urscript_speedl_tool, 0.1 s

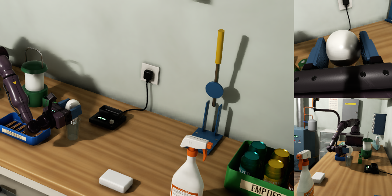R -209 923 1633, 70 -15 70, 71 -2 -71, 57. Camera 1062, 4 47 88, 100 -8 0

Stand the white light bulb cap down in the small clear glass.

speedl(in_tool([-0.069, -0.002, -0.011, 0.00, 0.00, 0.00]), a=5)
rq_move(115)
